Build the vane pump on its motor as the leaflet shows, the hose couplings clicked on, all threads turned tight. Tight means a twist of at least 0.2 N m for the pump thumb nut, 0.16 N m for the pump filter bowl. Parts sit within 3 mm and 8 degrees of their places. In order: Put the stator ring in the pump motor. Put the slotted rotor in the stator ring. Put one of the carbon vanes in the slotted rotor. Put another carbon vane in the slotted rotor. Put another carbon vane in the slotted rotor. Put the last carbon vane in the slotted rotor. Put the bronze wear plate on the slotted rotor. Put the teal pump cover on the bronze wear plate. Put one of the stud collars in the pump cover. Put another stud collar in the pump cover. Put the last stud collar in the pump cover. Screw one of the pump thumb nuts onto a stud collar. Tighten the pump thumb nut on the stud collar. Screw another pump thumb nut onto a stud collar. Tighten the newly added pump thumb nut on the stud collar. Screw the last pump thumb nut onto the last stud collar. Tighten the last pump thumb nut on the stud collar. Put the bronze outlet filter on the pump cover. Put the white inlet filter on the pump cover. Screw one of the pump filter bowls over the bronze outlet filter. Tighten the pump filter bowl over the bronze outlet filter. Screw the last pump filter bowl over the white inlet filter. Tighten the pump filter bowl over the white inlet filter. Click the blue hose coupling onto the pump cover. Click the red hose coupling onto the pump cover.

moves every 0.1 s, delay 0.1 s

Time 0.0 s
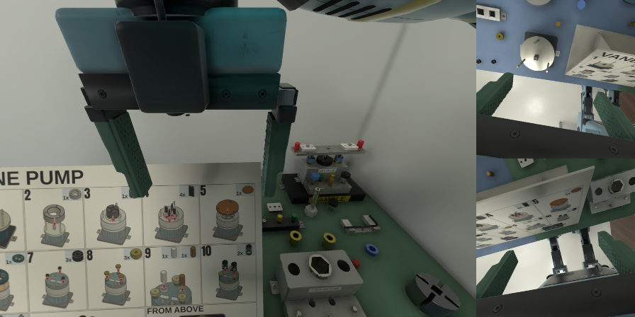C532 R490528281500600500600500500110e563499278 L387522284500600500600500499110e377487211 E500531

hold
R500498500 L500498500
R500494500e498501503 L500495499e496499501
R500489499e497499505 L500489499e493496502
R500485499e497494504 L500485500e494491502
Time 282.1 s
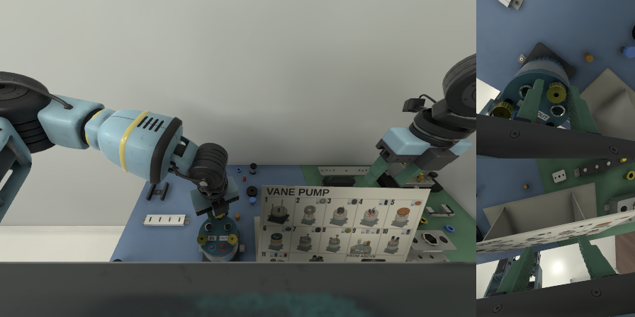C546 R581578308500600500600500498060e637528255 L484619307500600501588500548032e412535308 E500546

L500500500499445500500e499500500
L500500500499445500500
L500500500500445500500
L499500500500444500500
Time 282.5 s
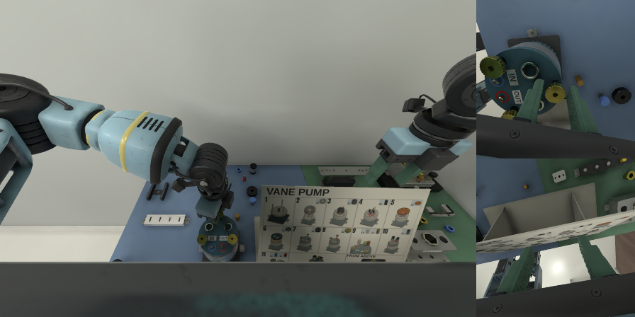C546 R581578307500600500600500498060e637528255 L484619306500600500524500597032e412536308 E500546

L500500500500444500500e499500500
L500500500499445500500
L500500500499445500500
L500500500500445500500e499501500
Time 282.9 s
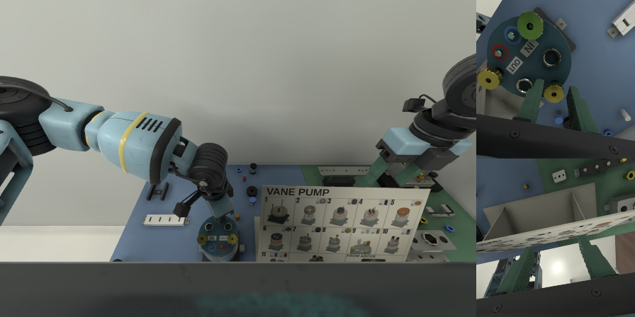C546 R581578308500600500600500498060e637528255 L484619306500600500435500576032e411537308 E500546

L500500500500445500500
L500500500500445500500
L500500500499449500500e500501501
L500500500500468500500
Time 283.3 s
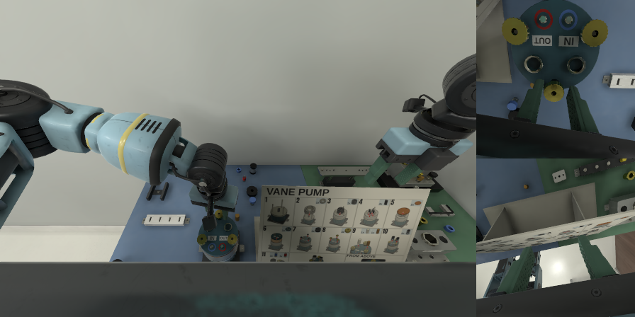C546 R581578307500600500600500498060e637528255 L484619306500600500400500505032e411538308 E500546

hold
L500499500500499500500
L500500500500500500488
hold
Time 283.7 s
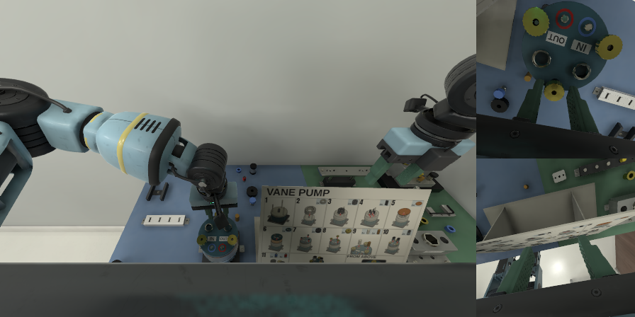C546 R581578307500600500600500498060e637528255 L484619306500600501400500495032e411537308 E500546

hold
hold
L498501499500504500500
L498501499500523500500
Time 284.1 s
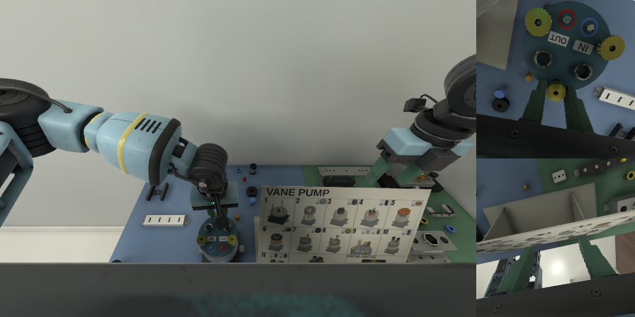C546 R581578307500600500600500498060e637528255 L484619306500600501400500496024e411537308 E500546

L498501499500544501500
L498501499500554501500e501497500
L498501499500556501500
L498501500501556501500
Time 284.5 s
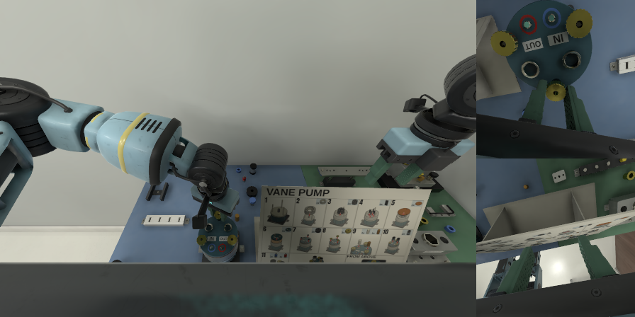C546 R581578307500600500600500498060e637528255 L485619306500600500424500565024e411537308 E500546

L498501500501556500500e500497499
L497501500500556500500
L497501500501556501500
L497501500501556501500
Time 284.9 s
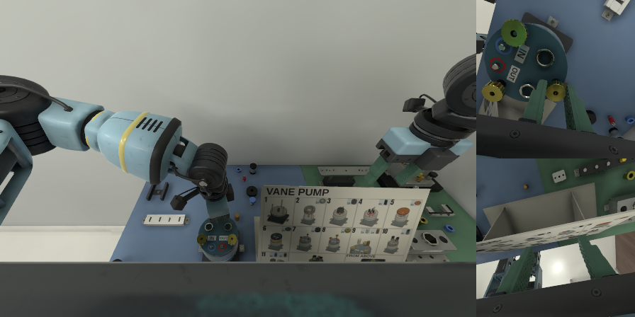C546 R581578308500600500600500498060e637528255 L485619306501600500497500600024e411537308 E500546

L497501500501556501500e502496500
L497501501501556501500
L497501501501556501500
L497501501501556500500
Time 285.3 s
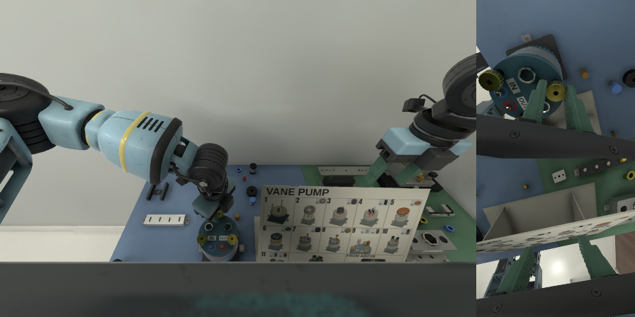C546 R581578308500600500600500498060e637528255 L484619306500600500572500569024e412536308 E500546

L498501501501556500500e501497500
L498501501501556500500
L498501501501556500500
L498501501501556500500e501498500
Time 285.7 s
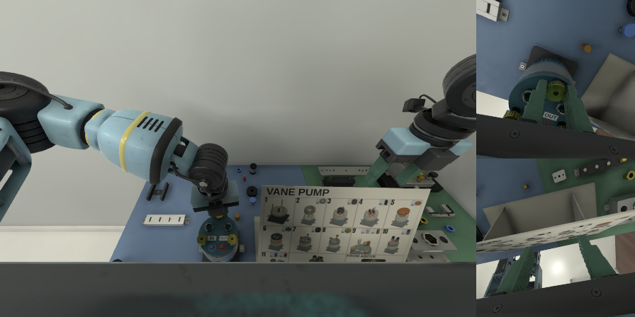C546 R581578307500600500600500498060e637528255 L484619306500600500600500493024e412535308 E500546

L498501501501556500500
L498501501501556500500
L499501501501556500500e501498500
L499501501501556500500
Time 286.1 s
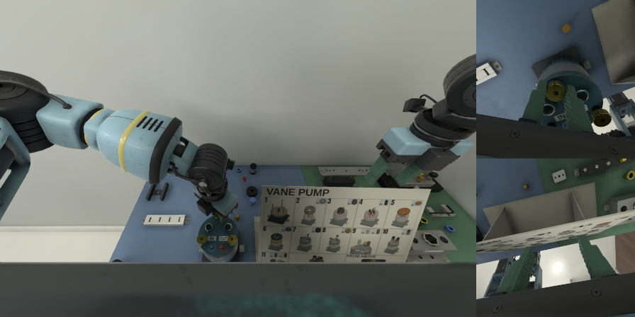C546 R581578307500600500600500498060e637528255 L484619306500600500569500428024e412535308 E500546

L499501501501552500510
L499501501501532500508
L500500500501511500500
hold
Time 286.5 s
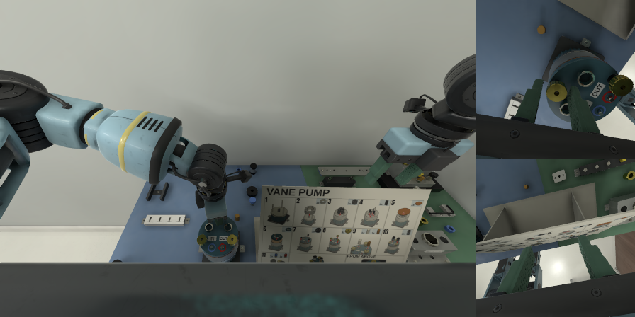C546 R581578307500600500600500498060e638528255 L484620306500600500516500401032e412534308 E500546

L500500500
hold
hold
L500500500500477500500
L500500500499454500500e501498500
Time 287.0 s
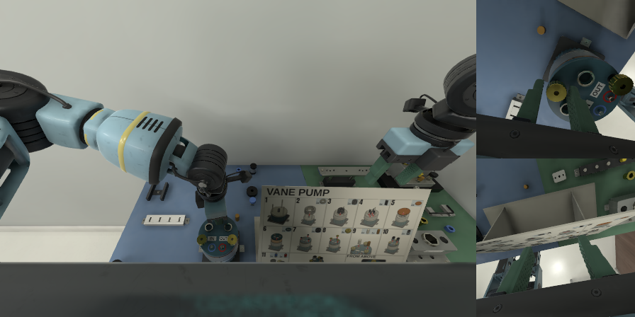C546 R581578307500600500600500498060e637528255 L484620306500600501520501402032e412535308 E500546

L500500500499445500500
L500499500499445500500
L500500500499445500500
L500500500499445500500
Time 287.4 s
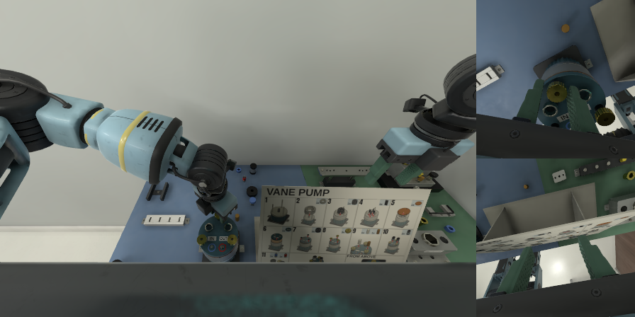C546 R581578307500600500600500498060e637528255 L484619306500600500585500448032e412535308 E500546

L500500500500445500500e501499500
L500500500500444500500
L500500500499444500500
L500500500499445500500
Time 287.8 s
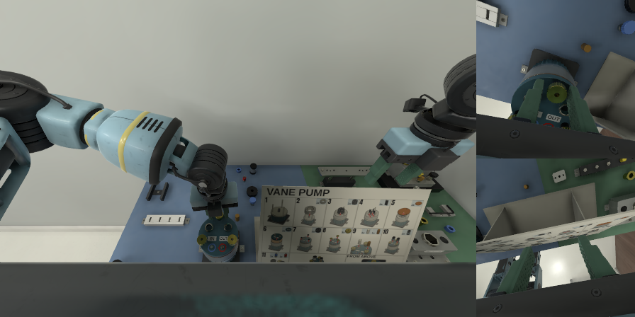C546 R581578307500600500600500498060e637528255 L484620306500600501596500529032e412536308 E500546

L500500500500445500500e501499500
L500500500500445500500
L500500500499445500500
L500501500499445500500
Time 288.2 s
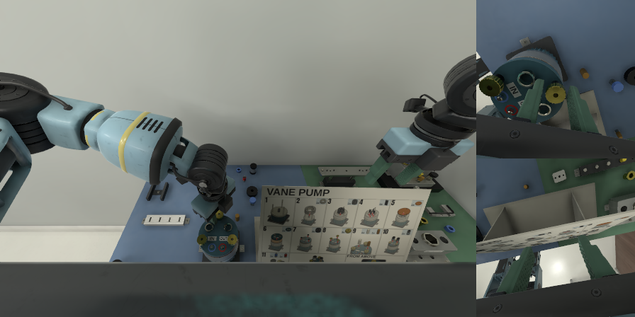C546 R581578307500600500600500498060e637528255 L484620306500600501543499590032e412536308 E500546

L500500500500445500500e500500500
L500500500500445500500
L500500500499445500500
L500500500499445500500e499501500
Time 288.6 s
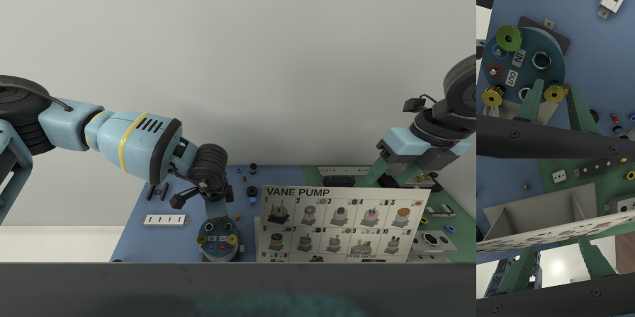C546 R581578307500600500600500498060e637528255 L484620306500600501462499592032e411537308 E500546

L500500500500445500500
L500500500500445500500
L500500500499445500500
L500500500500448500500e500500500
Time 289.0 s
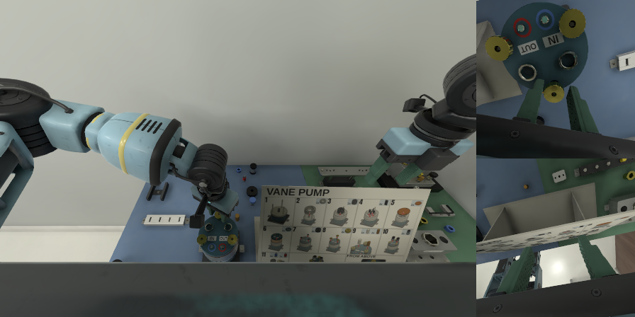C546 R581578307500600500600500498060e637528255 L484620306500600500406500534032e411538308 E500546

L500500500500468500500
L500500500500489500500
hold
L500500500500500500486
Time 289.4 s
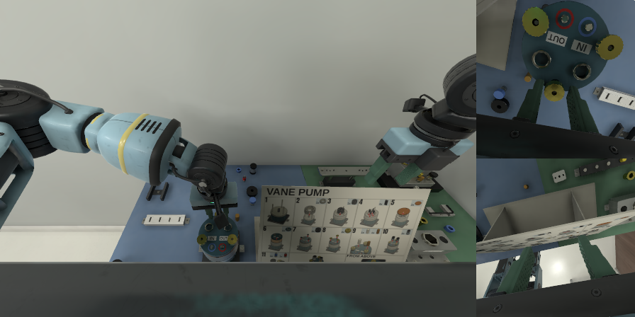C546 R581578307500600500600500498060e637528255 L484620306500600501400500495032e411538308 E500546

hold
hold
hold
L498500500500504501494
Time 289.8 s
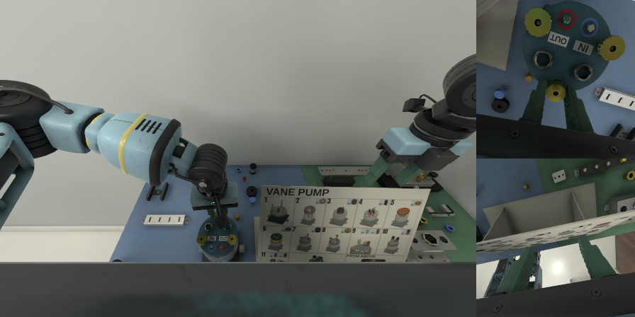C546 R581578307500600500600500498060e637528255 L484620306500600501400501495024e411538308 E500546

L498500500500523501500
L498500500500543500500
L498500500501553500500e501496500
L498500500501555500500
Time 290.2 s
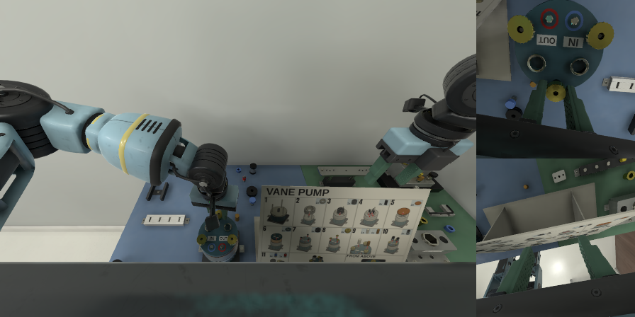C546 R581578307500600500600500498060e637528255 L484620306500600500407500537024e411537308 E500546

L498500500501555501500
L498500500501554501500
L498501500501554500500e501496500
L498501500501555500500
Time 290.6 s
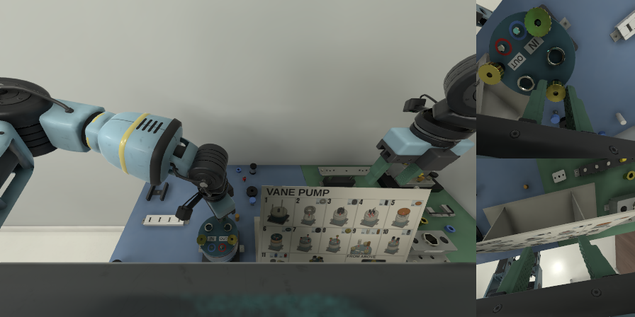C546 R581578307500600500600500498060e637528255 L485620306500600500463500593024e412537308 E500546

L497501500501555501500
L497501500501555501500
L497501501501555501500e501497499
L498501501501555500500
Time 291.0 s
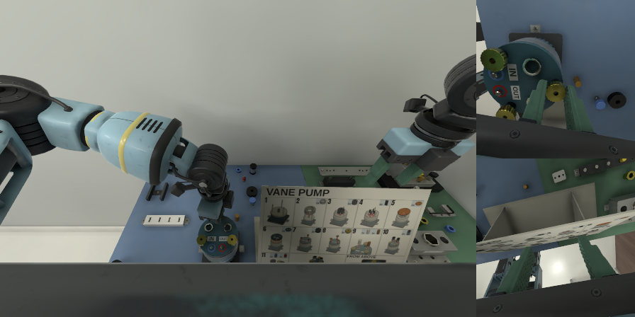C546 R581578307500600500600500498060e637528255 L484620306500600500543500590024e412536308 E500546

L498501501501555500500
L498501501501555500500e501497500
L498501501501555500500
L498501501502554500500
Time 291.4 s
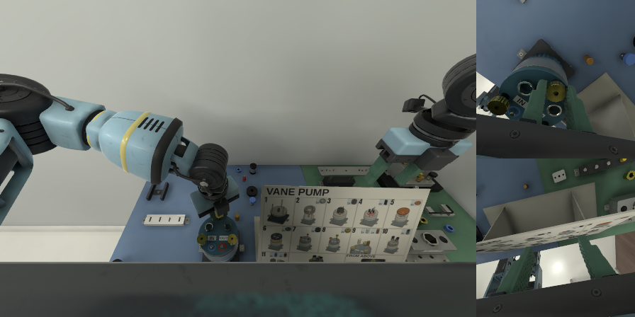C546 R581578307500600500600500498060e637528255 L484620306500600500596500530024e412535308 E500546

L498501501502554500500
L498501501501555500500e500497500
L498501501500555500500
L499501501501553500500
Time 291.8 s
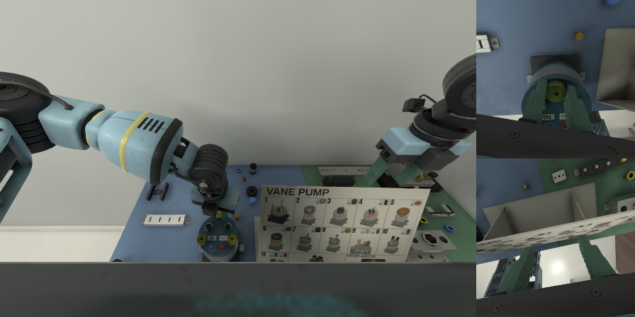C546 R581578307500600500600500498060e637528255 L484620306500600500587500451024e412535308 E500546

L499501501501541500500
L499501501500528500500e501497500
L499501501500523500500
L499500501501521500500
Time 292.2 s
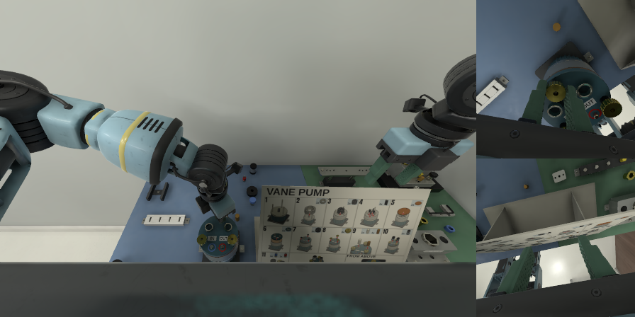C546 R581578307500600500600500498060e637528255 L484620306500600500553500415025e413534308 E500546

L499500501500513500500
hold
hold
L499500501500501500510
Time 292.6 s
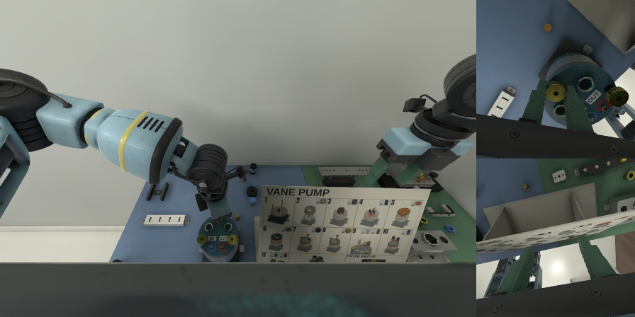C546 R581578307500600500600500498060e637528255 L484620306500600500536500407024e413534308 E500546

L499500501500501500508
hold
hold
L500500500500497500500
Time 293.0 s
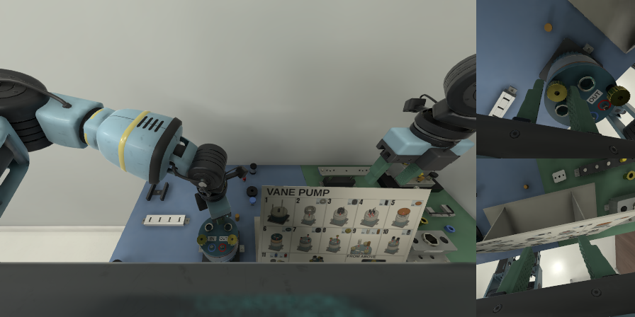C546 R581578307500600500600500498060e637528255 L484620306500600500535500407032e412534308 E500546

L501500500500482500500
L500500500500466500500
L500501500500459500500
L500500499499457500500e501499500
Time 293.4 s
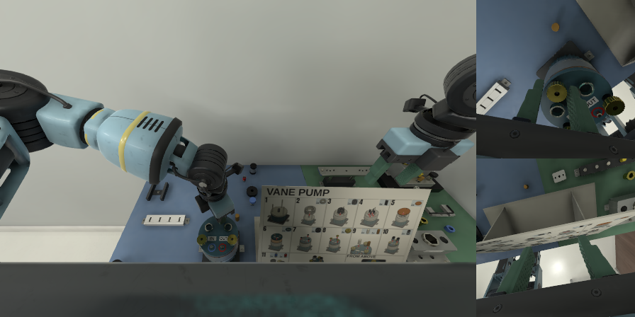C546 R581578307500600500600500498060e637528255 L484620306500600501565500424032e412535308 E500546

L500500499499457500500
L500500500500457500500
L500500500500457500500
L500500500499461500500
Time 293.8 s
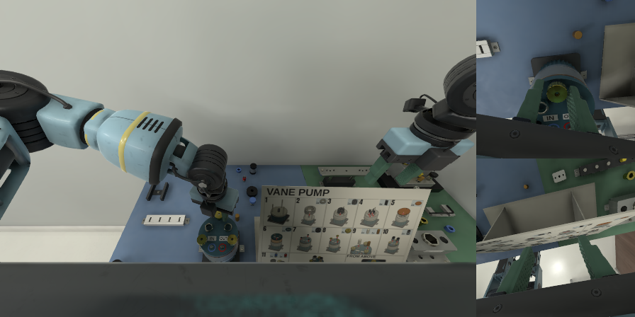C546 R581578307500600500600500498060e637528255 L484620306500600501596500471032e412535308 E500546

L500500500499476500500
L500500500500491500500
hold
L500500500500500500486
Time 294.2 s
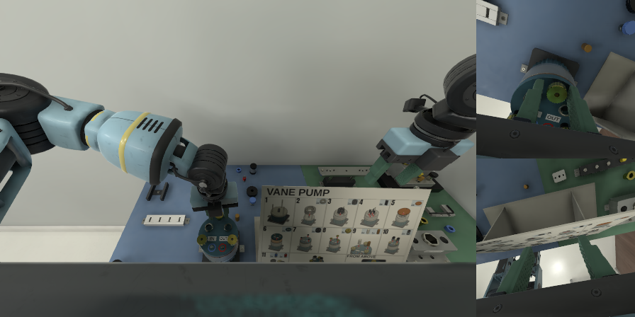C546 R581578307500600500600500498060e637528255 L484620306500600501600500510032e412536308 E500546

hold
hold
hold
L498500500500502500500
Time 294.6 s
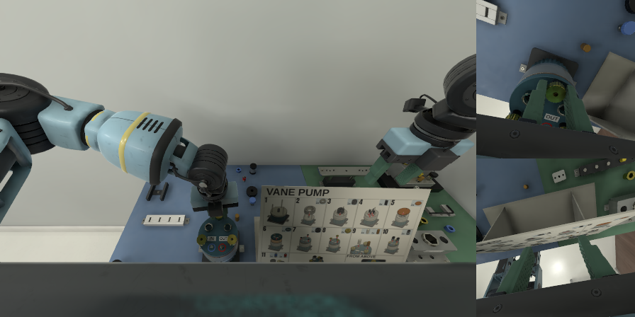C546 R581578307500600500600500498060e637528255 L484620306500600501600500510024e412536308 E500546

L498500500500512500500
L498500500500522501500e502496500
L498500500500527501500
L498500499500528500500
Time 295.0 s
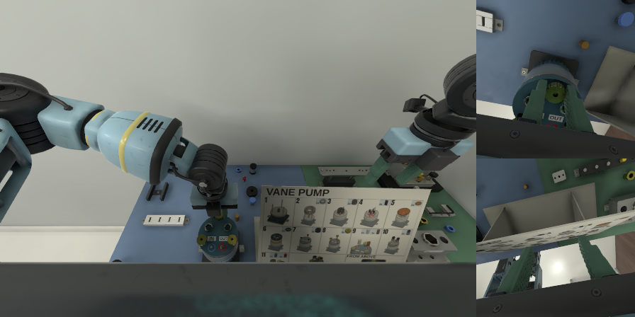C546 R581578307500600500600500498060e637528255 L484620306500600500599500489025e412535308 E500546

L498500499500529500500
L498500500501527500500
L498501500501517500500
hold
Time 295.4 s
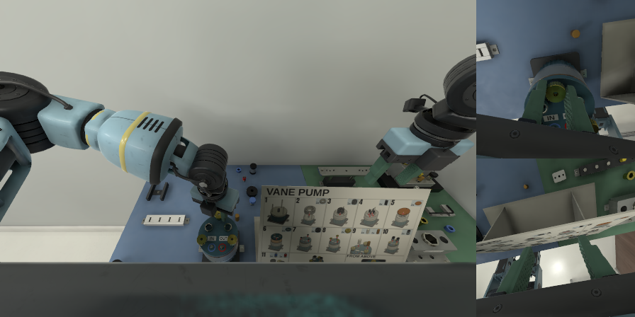C546 R581578307500600500600500498060e637528255 L484620306501600501588500453025e412535308 E500546

L498501500500502501500
hold
L498500501500502501490
L498500501500509500500
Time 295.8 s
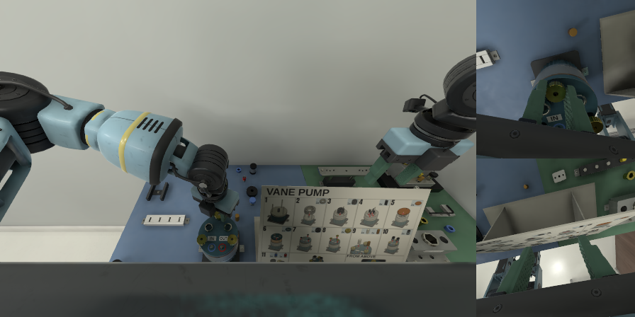C546 R581578307500600500600500498060e637528255 L484620306500600501587500451024e412535308 E500546

L498500501500516500500e501497500
L498500500500520500500
L498500500500519500500
L498500500500513500500
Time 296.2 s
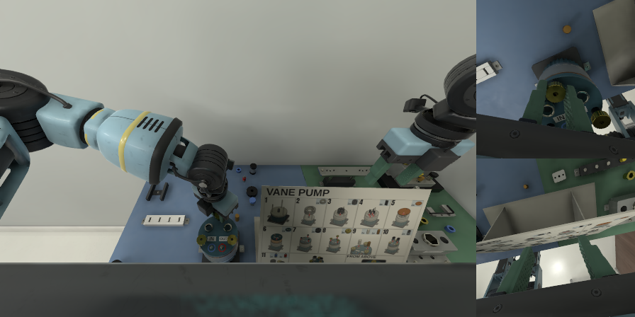C546 R581578307500600500600500498060e637528255 L484620306500600500576500435024e412534308 E500546

hold
hold
L500500500500500500500
hold
hold
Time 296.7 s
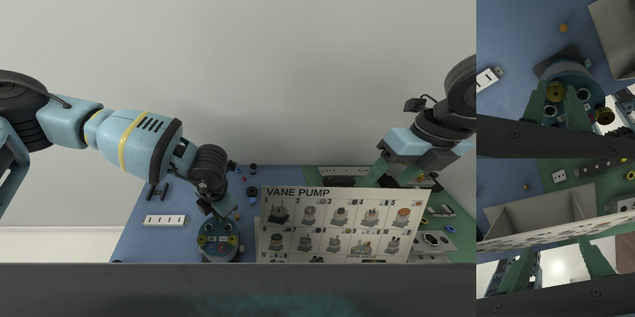C546 R581578307500600500600500498060e638528255 L484620306501600500571500430024e413534308 E500546

hold
L500500500500500500510
L500500500500500500509
L500499500
L499488501500500501500
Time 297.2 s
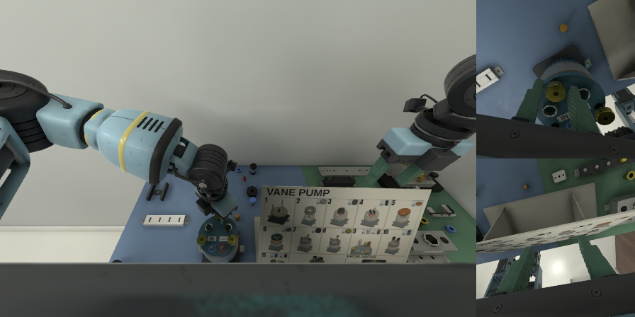C546 R581578307500600500600500498060e637528255 L484620306501600500571500430033e412534308 E500546

L498475503500498501500
L497475512499491501500
L496484523498485501497
L500500528497482501500
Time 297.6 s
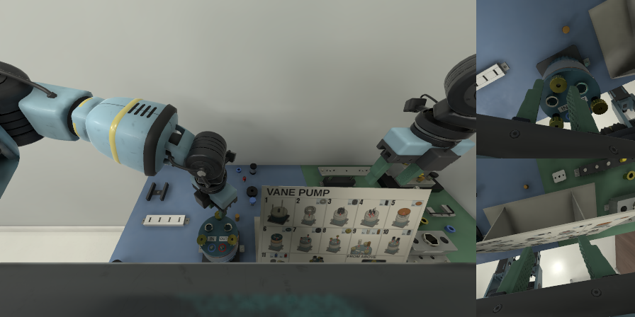C546 R581578307500600500600500498060e637528255 L483611310499600499577500437030e410530307 E500546

L505515526497481502500
L511525519498481502500
L515529511498482501500e521516507
L516531505498482501500e521517507
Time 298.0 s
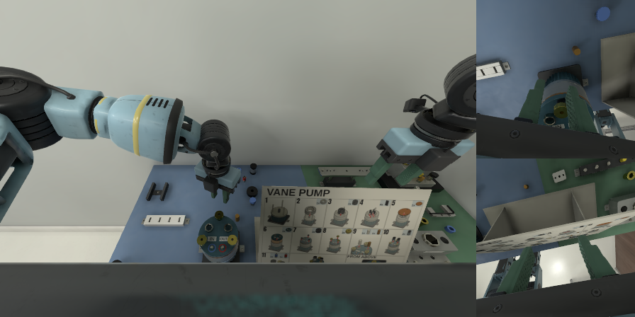C546 R581578307500600500600500498060e637528254 L487618319498600495592500461030e418536309 E500546

L517531502498481500500e521520506
L517532499497481500500
L518529498498482500500
L514531496498485500500
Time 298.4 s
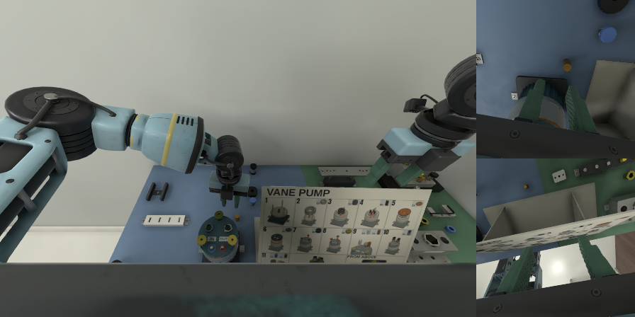C546 R581578307500600500600500498060e638528254 L494632320499600490599500488030e427546311 E500546

L510530497498488500500
L505520499499493500500
hold
hold
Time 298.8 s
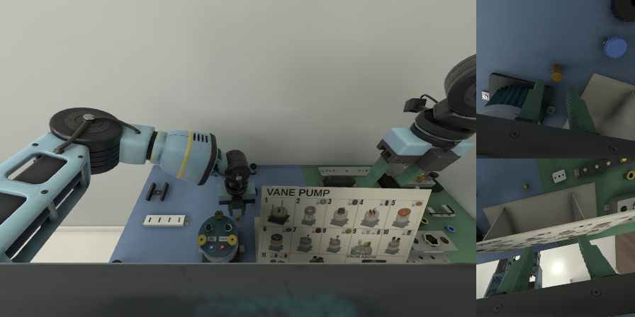C546 R581578307500600500600500498060e637528254 L498642318500599488600500503030e430552311 E500546

L499500499
hold
L499505501
L499510503
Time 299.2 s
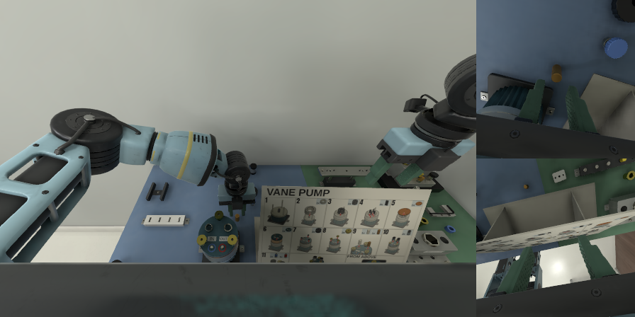C546 R581578307500600500600500498060e637528255 L498642319500599488600500503030e430552311 E500546

L499515502
L500518501
L500515501
L500509500
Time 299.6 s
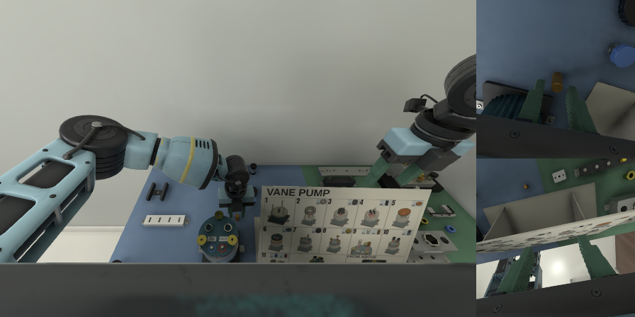C546 R581578307500600500600500498060e637528255 L498649319500599488600500503030e431557311 E500546

L500503500
hold
L500500500500500500481
L500500500
